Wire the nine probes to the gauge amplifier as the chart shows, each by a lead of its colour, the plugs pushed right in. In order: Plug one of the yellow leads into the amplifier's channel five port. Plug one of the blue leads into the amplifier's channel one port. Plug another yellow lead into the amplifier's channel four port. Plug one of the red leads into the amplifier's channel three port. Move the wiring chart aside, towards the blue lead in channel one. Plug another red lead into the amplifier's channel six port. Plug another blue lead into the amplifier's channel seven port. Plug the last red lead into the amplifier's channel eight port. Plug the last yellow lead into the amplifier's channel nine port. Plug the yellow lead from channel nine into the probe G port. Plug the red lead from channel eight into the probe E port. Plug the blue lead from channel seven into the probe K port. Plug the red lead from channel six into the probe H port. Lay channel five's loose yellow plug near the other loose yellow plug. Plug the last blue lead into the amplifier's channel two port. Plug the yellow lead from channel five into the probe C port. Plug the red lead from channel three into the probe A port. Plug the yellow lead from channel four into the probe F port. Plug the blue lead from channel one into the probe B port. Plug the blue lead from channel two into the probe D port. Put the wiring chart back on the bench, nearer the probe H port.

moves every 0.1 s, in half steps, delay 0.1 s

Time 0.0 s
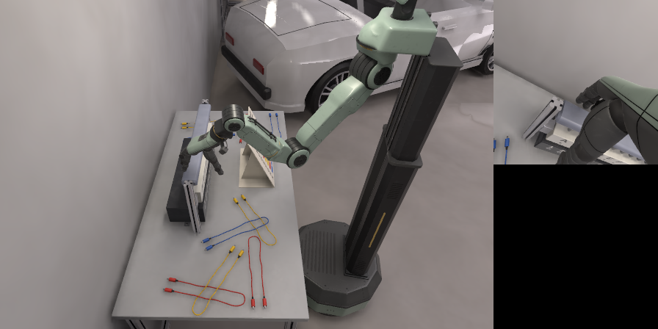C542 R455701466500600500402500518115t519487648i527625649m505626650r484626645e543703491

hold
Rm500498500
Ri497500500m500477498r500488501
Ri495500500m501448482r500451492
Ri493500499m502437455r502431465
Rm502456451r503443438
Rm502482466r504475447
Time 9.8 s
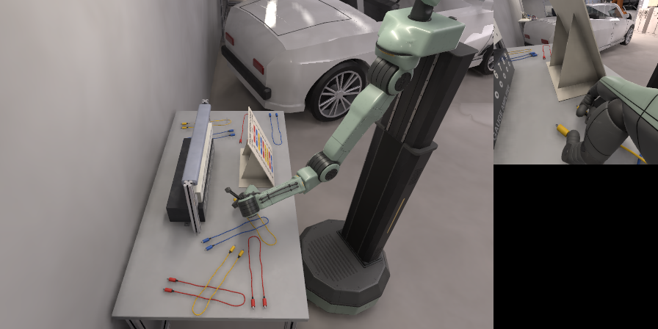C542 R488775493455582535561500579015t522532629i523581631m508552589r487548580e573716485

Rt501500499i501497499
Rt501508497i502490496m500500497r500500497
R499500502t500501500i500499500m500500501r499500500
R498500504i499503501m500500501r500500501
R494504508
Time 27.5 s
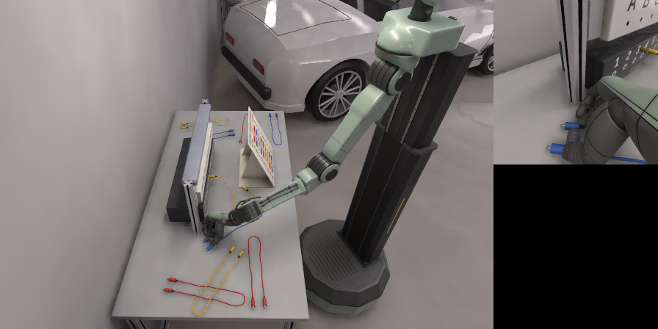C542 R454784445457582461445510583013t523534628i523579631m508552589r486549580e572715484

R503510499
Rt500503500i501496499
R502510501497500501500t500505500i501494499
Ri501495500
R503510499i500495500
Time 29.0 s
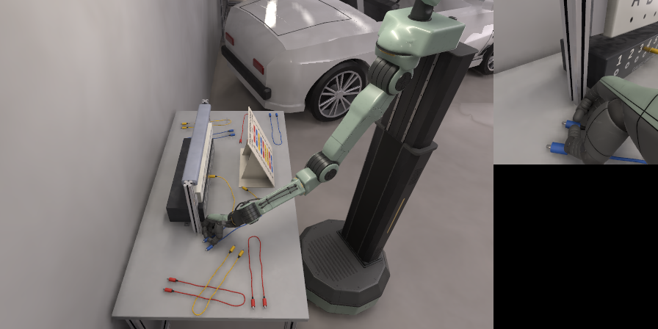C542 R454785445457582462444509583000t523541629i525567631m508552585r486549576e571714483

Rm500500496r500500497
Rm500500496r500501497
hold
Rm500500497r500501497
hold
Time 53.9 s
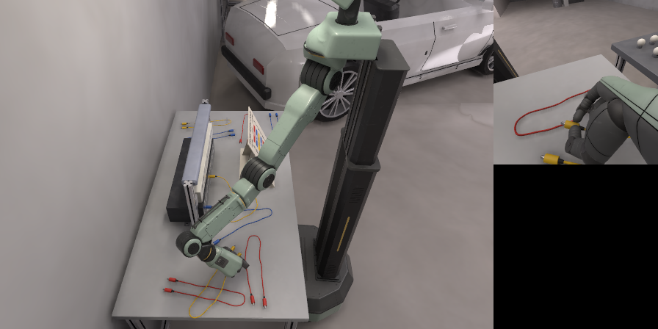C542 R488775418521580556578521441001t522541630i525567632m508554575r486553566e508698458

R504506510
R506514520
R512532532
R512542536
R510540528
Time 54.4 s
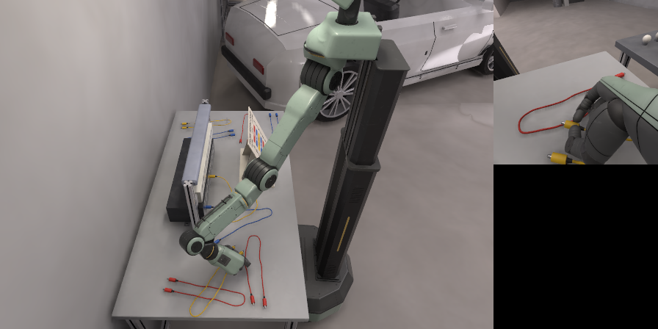C542 R490780423521580556578521441001t522541630i525567632m508554575r486553566e510702461

R504528512t501508496i502492495r500499501
R500516502t500503499i500497499r500500501
R500504500t500499500i500501500r500501500
Rr500501500
Rt500499500i500502500
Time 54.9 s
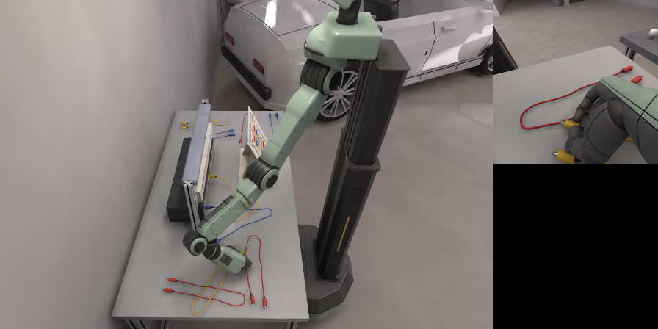C542 R490784426521580556578521441002t522540630i525567632m508554575r486553566e511704463

Rt500498500
Rt500496500i499505500
Rt500492501i498510500m500499504r500499502
Rt500492501i498514499m500499507r501497508
Rt500497499i498513500m500500507r501496512
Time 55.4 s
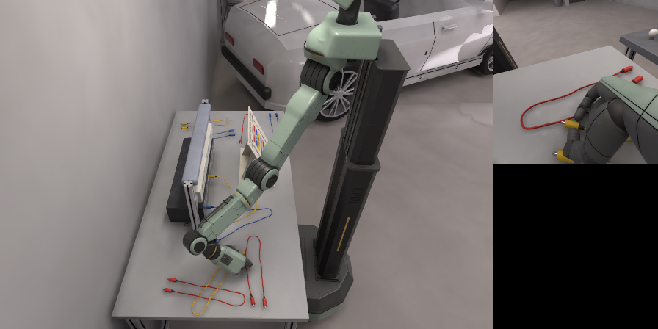C542 R490784426521581555578521441010t522534630i524573630m508554578r486552567e511704463

Rt500501498i498510500m500500507r500498509
Rm500499506r500499508
Rm500499505r500500509
Rt500501500i499501501m500499503r500501509
Ri500500501r500503508
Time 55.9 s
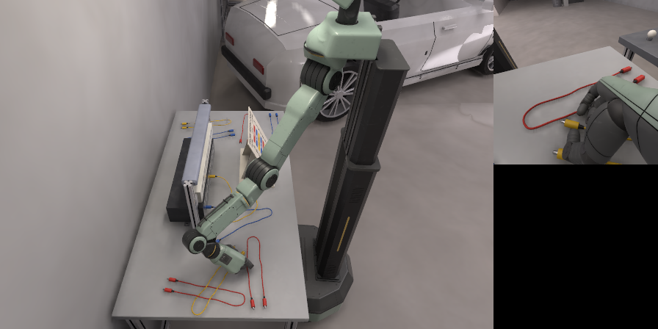C542 R490784426521581555578520440016t522533629i523584630m508553588r487546581e511705464

Ri500498501r499504505
Ri500497501
Rr500503501
Ri500497500r500503501
Rr500503501
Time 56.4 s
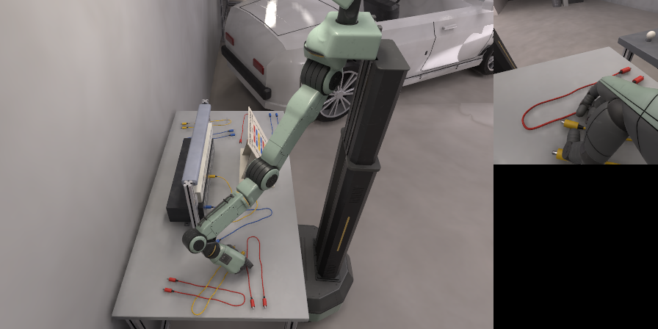C542 R490784426521582554578520440013t522534629i523581631m508552589r486548584e511705464

Ri500498500r500502501
hold
R504508500i500499500r501501500
R502500496
R498490486i500499499r501501500
R492470474r500501499
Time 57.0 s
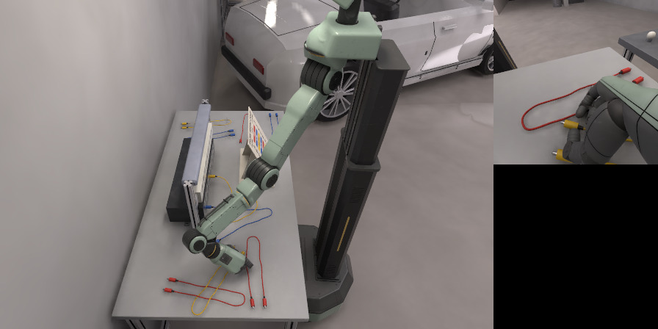C542 R490784425521582554578520440012t522534629i523579631m508552589r487549582e511705464

R488456466i500500499r500500498
R492460472i500501500r500499498
R496474482
R498488492r500499499
hold
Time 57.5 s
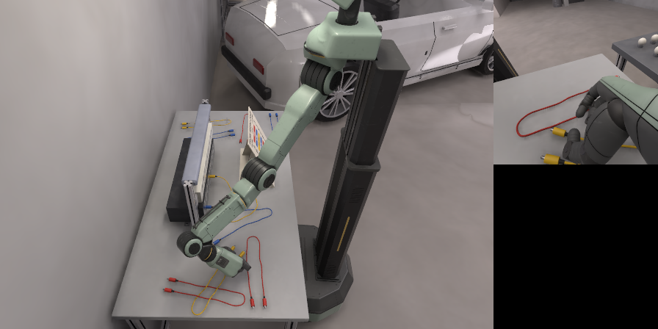C542 R488775418521580556578521441012t522534629i523579630m508552589r487549580e508699458

hold
R498500502498502498500
R496500504498506496500
R492500506496514494500
R488500508494520490500
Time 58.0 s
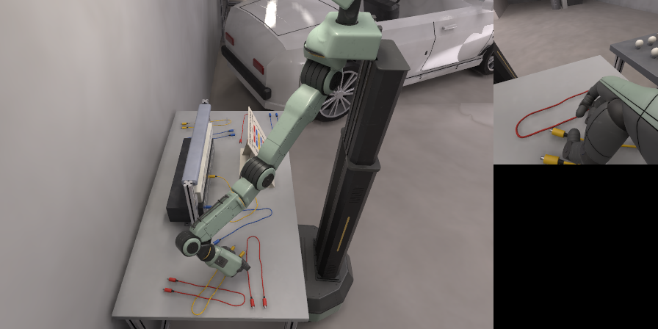C542 R487775418523580555577519439012t522534629i523579630m508552589r487549580e507698458

R488502512492522486500
R488502514490526486500
R492506516490526488500
R498510518492522488500
R506516520494516490500
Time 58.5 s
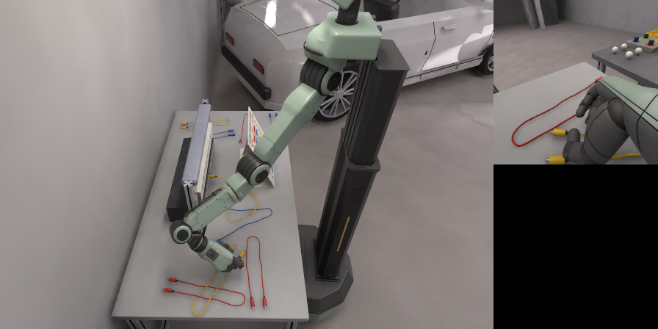C542 R485775421543580541563506423012t522534629i523579630m508552589r487549580e503700466

R514522520496512494500
R522532518
R524540518500502498500
R518534512
R508524506
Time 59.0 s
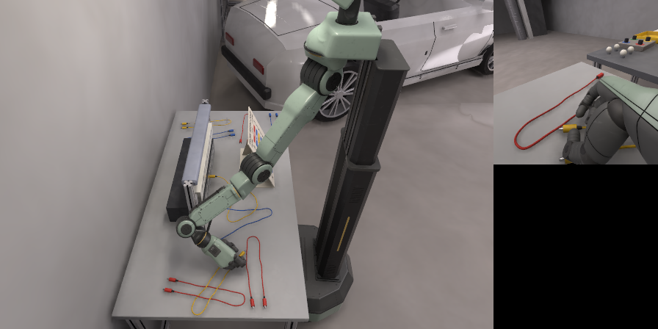C542 R490782426551579534556500417012t522534629i523579630m508552589r487549580e506706473

R502518504
R504516504t497501500i500499500
Rt496504501i500495501
hold
Ri501495500
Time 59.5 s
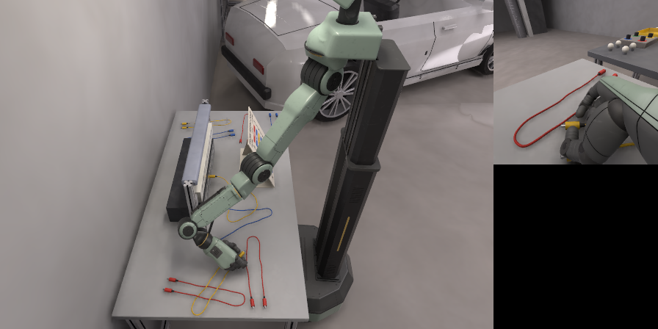C542 R490784426550579535556502417009t527536628i523577631m508552589r487548579e505705472

Rt495502500i501494499
Ri501494500
Rt495502500i500495500
Rt495503500i500498500
Rt495506497i501493496m500500499r500500499
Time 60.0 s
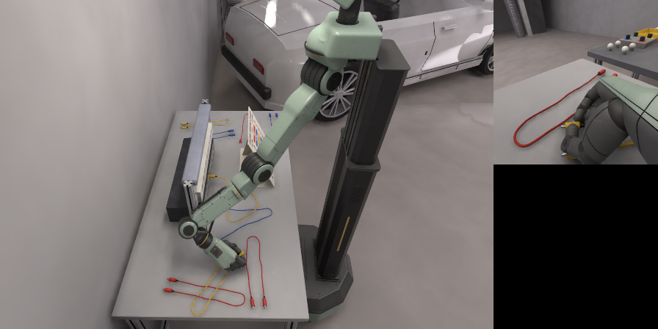C542 R490784426550580534556501417002t527540629i524569631m508552589r487549579e506706473

Rt497513493i503486492m500500496r500500496
R504512504t497519490i504481488
Rm500500496r500500496
Rm500500496r500500497
Rm500500496r500500497
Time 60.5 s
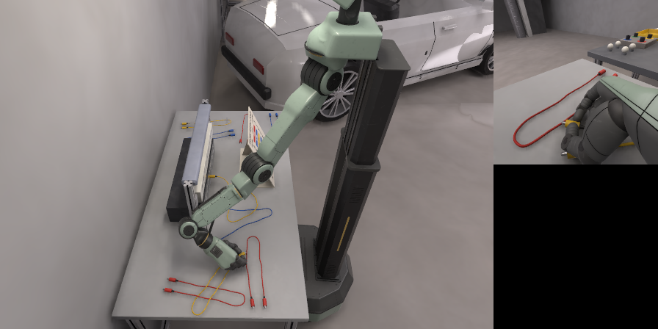C542 R490785426550580534556501417000t528541628i525568631m508552585r487549575e506706473

Ri504481488m500500496r500501497
hold
Rt497519490m500500496r500501497
hold
R502508504m500501497r500501497
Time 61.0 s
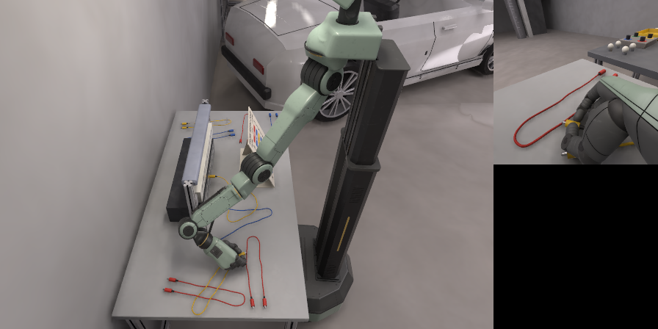C542 R490785426550579535556501417000t528541628i524568631m508552579r487550571e505706472

R498500500
R490490494
R478470486
R470454480t497518490i503483490m500501500r500501499
R474458482t497514492i502487493m500501499
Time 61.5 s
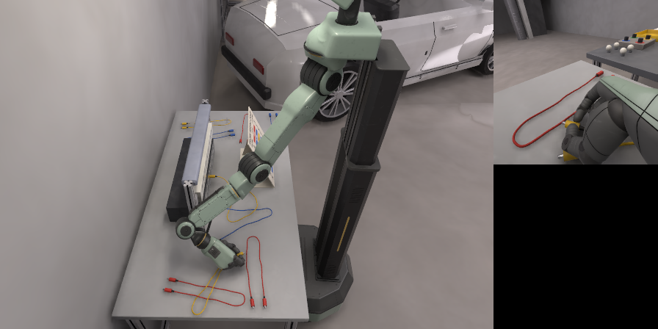C542 R488782425551579534556500417001t527541630i525567631m508553576r487551568e503703471

R484472488t497510494i501492496
R492488494
R498496498t500510494
hold
hold
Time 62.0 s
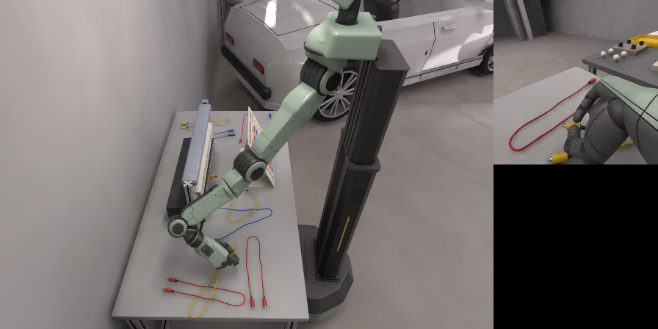C542 R484775422551579534556500417001t524540630i524567631m508554575r487552567e500699469

R508506506
R518516514
R528530520
R532542522t502511495m500500501
R524540516
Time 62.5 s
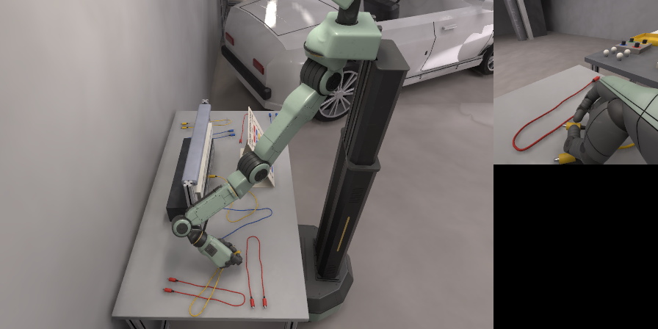C542 R487779424551579534556500417002t524540630i524567631m508554575r487552567e504704471

R512528508t501508496i501494497
R502516502t499503499i500498499m500500499
Rt497499500i500500499m500500499
Rt496498500i500500499
Rt496497501i500501500
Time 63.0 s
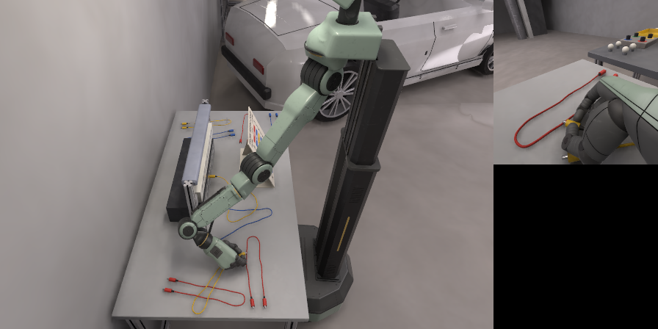C542 R491784426551579535556501417001t528541629i524568631m508554575r487552567e505705472

Rt496496501i500501500
R502506504498500498500t496494501i500503500
Rt495489501i499508499m500499504r500499504
Rt494487501i499509500m500498508r500497507
Rt492487501i499506500m500498509r500497509
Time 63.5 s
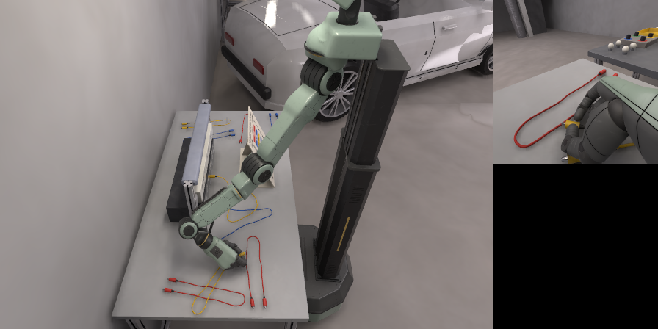C542 R491784426550579535556502417006t527538628i524573631m508554576r487551568e506706472

Rt492491500m500499508r500498507
Rt498500500m500500506r500500503
R502504500t502506499r500500504
R496496496m500501502r500500504
R490484490t501505500r500500505
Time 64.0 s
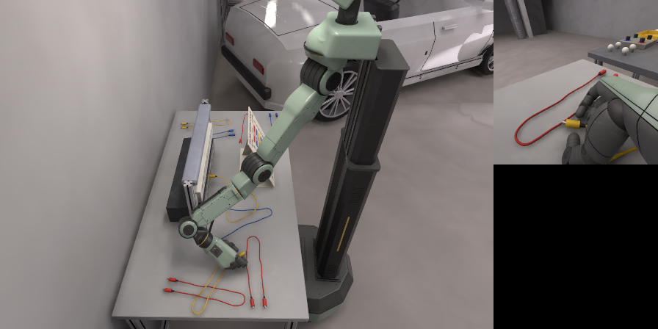C542 R490785427550580533556500417017t521529629i523578631m508552588r487548576e506707473

R478468484r500501504
R470456480m500500501r500501500
R474460482
R484474488
R494490496
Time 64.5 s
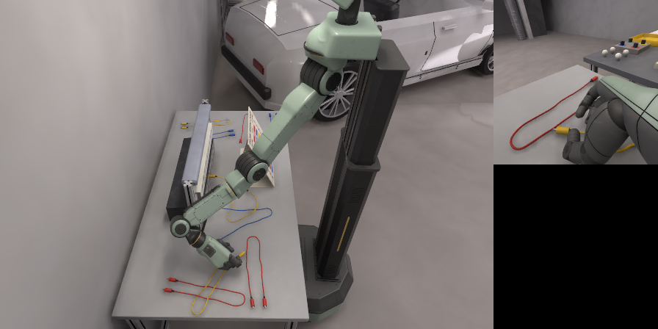C542 R485776422551579534556500417012t522534629i523579631m508552589r487549581e501701469

hold
hold
R502502502500496500500
R506506504498492502500
R514514508498486504500
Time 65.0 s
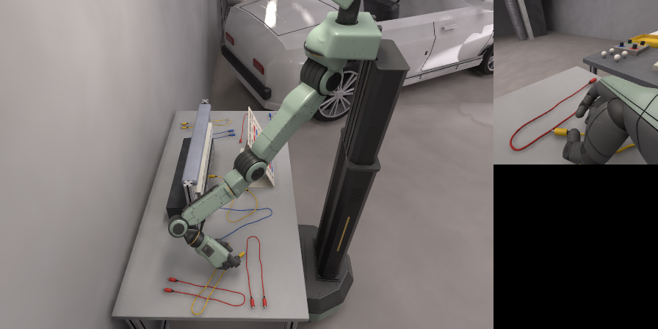C542 R484775422551579535557500418012t522534629i523579631m508552590r487549580e500699468

R522522514496482504500
R524530516496482504500
R522536516498484504500
R514532510500490502500
R506524504
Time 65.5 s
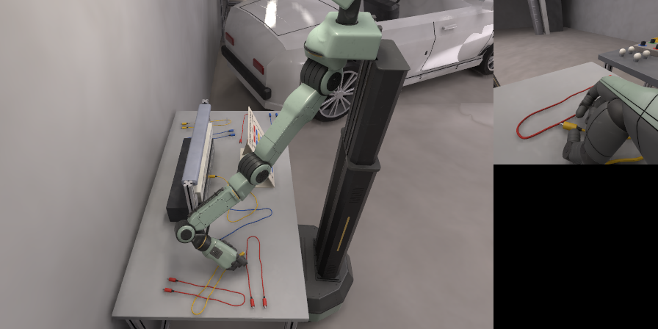C542 R489782426542582540569500427012t522534629i523579631m508552590r487549580e504702468

R500514500
R500506502
Rt500503500i500496500
R500506502502500500500t501504500i501495500
Ri501495500
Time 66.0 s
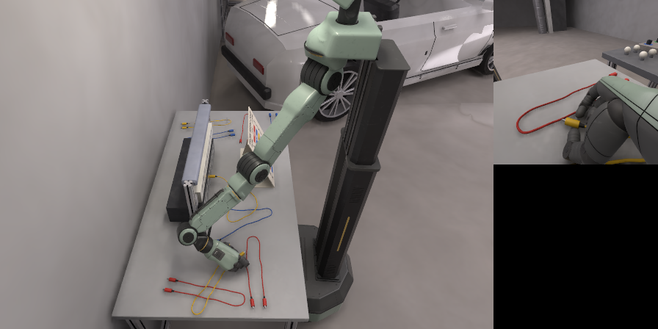C542 R490785426541582539570500428011t522535629i523578631m508552590r486548580e503700467

Rt500503500i501495500
R502504502i501495500
Ri500495500
Rt500502500i500495500
Rt500499499i500499499
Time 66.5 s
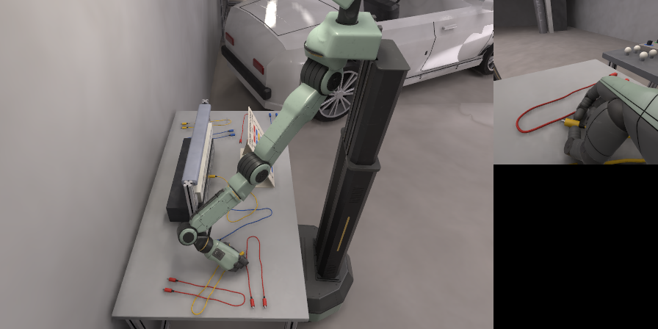C542 R489785426540583539570499429002t522539629i525569631m508552590r486548580e503701467

Rt501507496i502493496m500500498r500500498
Rt502515493i503486492m500499496r500500496
Rt502520490i503482489
Rm500500496r500500496
Ri502482489m500500496r500500497
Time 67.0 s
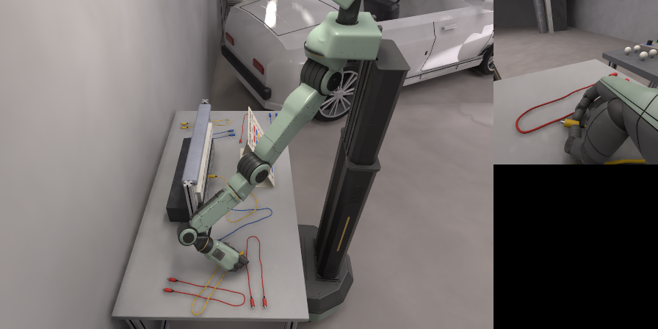C542 R490785426540583539570499429000t523541628i526567631m508552586r486549577e503701467

Rm500500496r501500497
Rm500500496r501501497
hold
Rm500500496r500501497
hold
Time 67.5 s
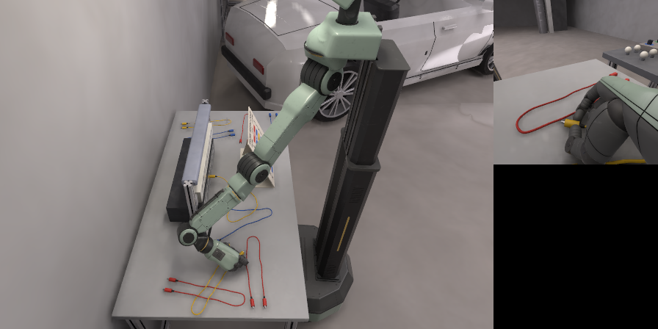C542 R490785426540582540570500429000t522541628i525567631m508552580r487550573e503700467

Rm500501497r500501497
R500502502
R498496500m500502499r500501497
R494488496
R486474486t502517491i503483489m500501499
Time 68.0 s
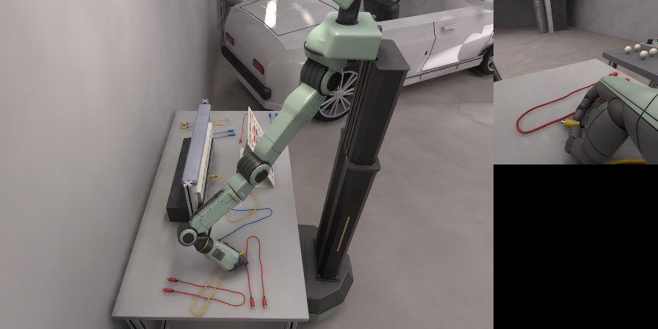C542 R489785426541582540570500429000t522541628i525567631m508553576r487551569e503700466

R478456478t501513494i502487493r500501499
R476452478t501509496i501491495m500500499
R482466482
R492480490
hold
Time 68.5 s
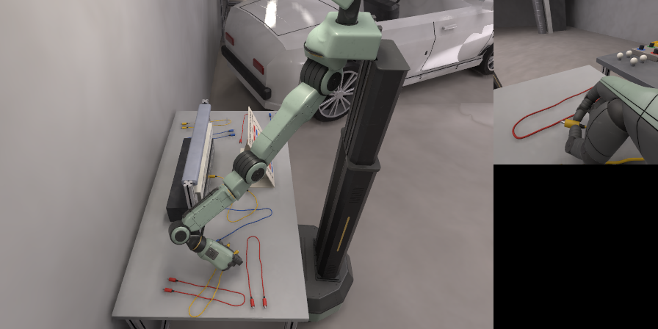C542 R484776421541582540570500428000t522541629i525567631m508554575r487552567e499695463

R500498500
hold
hold
R498500498502504502500
R496500496506512504500
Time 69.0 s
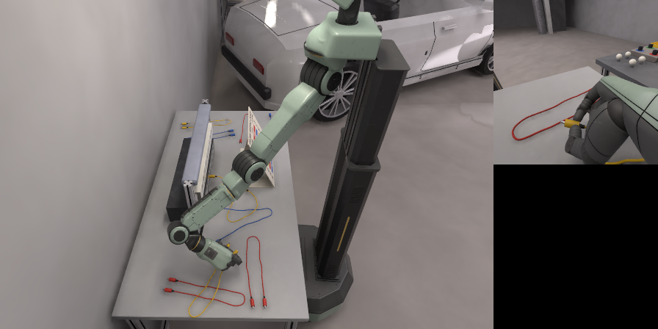C542 R484775421541582540570500428000t522541629i525567631m508554575r487552567e499695463

R494498496510522508500
R492496496512530514500
R492494498514534516500i502490494m500500501r500500501
R492490502516536514500t502512494i503488493
R494486504516538516500t502514493i503486492
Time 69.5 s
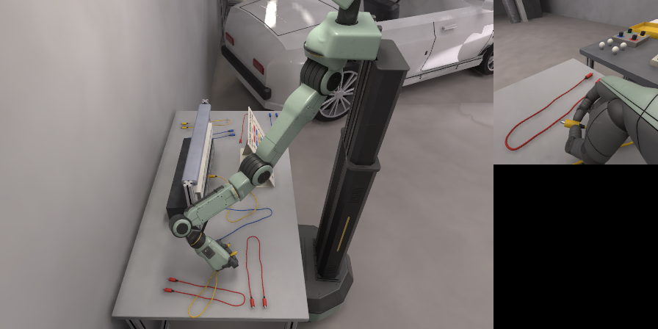C542 R482774419542582539552514415000t522541629i525567631m508554575r487552567e506705470

R496486506516538518500t502516492i503485490
R498484512514540518500t502518491i502483489
R498482514514542518500t502519490i504482488
R498482518514542518500
R498482520514542518500
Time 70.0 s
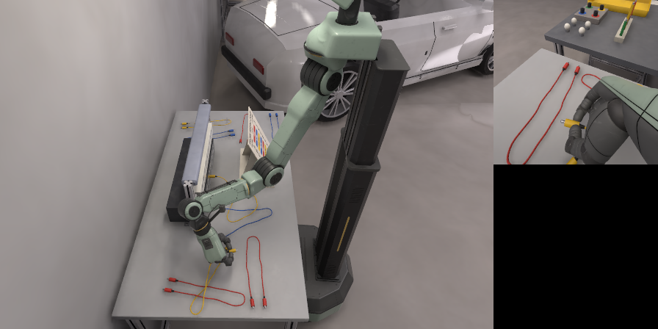C542 R481769422542584534512533406000t522541629i525567631m508554576r487552568e519717480

R498484522512542518500
R496484524512544518500
R496486528512544520500
R498486532510542520500
R498488534510542520500
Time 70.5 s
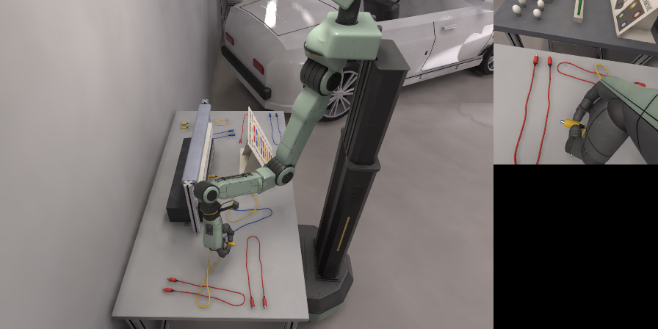C542 R480765428540588526466541416000t522541629i525567631m508554576r487552568e531724488

R498488536508542520500
R498490540508542520500
R496492544510542520500
R494492546508542522500
R494492548508542522500
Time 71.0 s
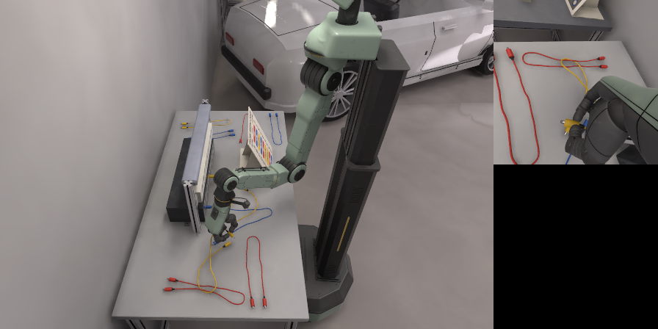C542 R479761438532593518427536442000t522541629i525567631m508554576r487552568e544729497

R494494552508544522500
R494494556508544522500
R494494558506542520500
R492494558506542520500
R490496558506544522500
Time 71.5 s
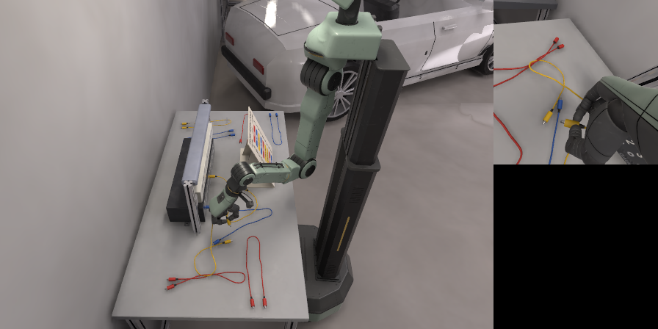C542 R476759453518598512404520480000t522541629i525567631m508554576r487552568e556731505

R490498558504544522500
R490500558502544520500
R488502558502544520500
R488504556502544520500
R488506554500544520500
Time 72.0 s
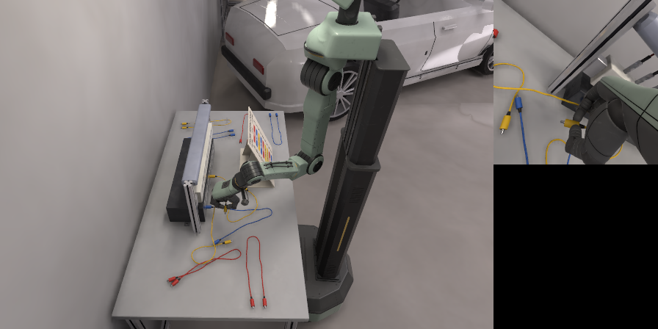C542 R473758469503600509403501523000t522541629i525567631m508554576r487552568e564731512

R488508554498544520500
R488510552498544520500
R490514552496544522500
R490514552496544522500
R490516552496544522500
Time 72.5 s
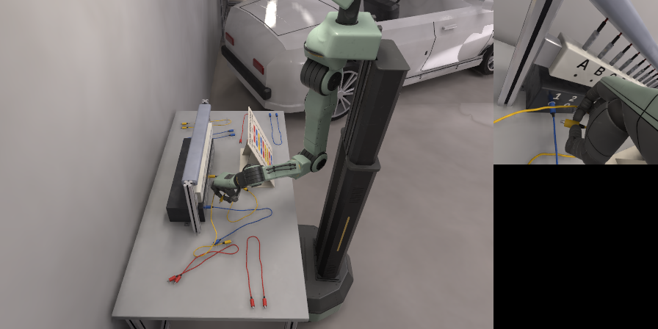C542 R469761484487599508423485562000t522541629i525567631m508554576r487552568e569731515

R490516552496542524500
R492518552496542526500
R492518552496542526500
R492518552496542526500
R494518550496540528500
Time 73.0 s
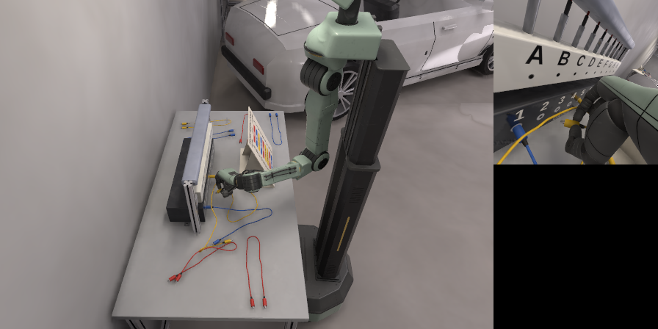C542 R466765499468594512459475588000t522541629i525567631m508554576r487552568e571730516

R496518552498540528500
R496520552498538528500
R490522544498532528500
R486522534500524522500
R484520522500516514500
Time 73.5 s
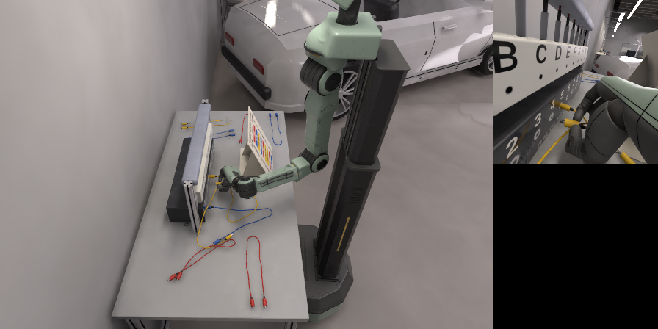C542 R463770514450583524500473596000t522541629i525567631m508554576r487552568e570731514

R480520508
R484514502
Rt502518491i503482489
R500500500500500500500t502517492i503484490r500500499
Rt502513494i502487493m500500499
